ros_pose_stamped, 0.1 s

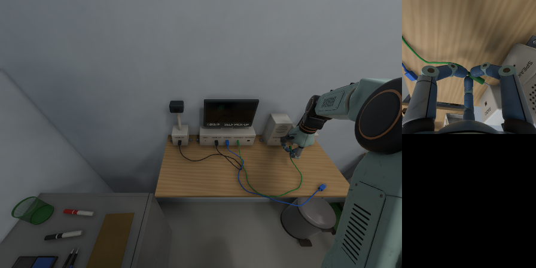R 486 -202 54, 2 -1 -100, 97 -25 2, 9, tips 0 -12 132, 11 5 133, -11 6 133. Base. Head 0 44. Camera 55 210 591, 72 0 -70, 0 -100 0
pose: {position: {x: 0.4859, y: -0.2020, z: 0.0543}, orientation: {x: 0.792, y: 0.610, z: 0.006, w: 0.010}}
gripper: {position: 0.0087}
thumb: {thumb_x: 0.0000, thumb_y: -0.0119, thumb_z: 0.1319}
index: {index_x: 0.0112, index_y: 0.0053, index_z: 0.1326}
middle: {middle_x: -0.0113, middle_y: 0.0057, middle_z: 0.1327}
base: {forward: 0.0000, left: 0.0000, turn_left: 0.000}
head: {pan: 0.001, tilt: 0.769}

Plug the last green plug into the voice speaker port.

pose: {position: {x: 0.4910, y: -0.1774, z: 0.0397}, orientation: {x: 0.734, y: 0.679, z: 0.017, w: 0.017}}
gripper: {position: 0.0000}
thumb: {thumb_x: 0.0000, thumb_y: -0.0104, thumb_z: 0.1308}
index: {index_x: 0.0063, index_y: 0.0036, index_z: 0.1297}
middle: {middle_x: -0.0064, middle_y: 0.0035, middle_z: 0.1297}
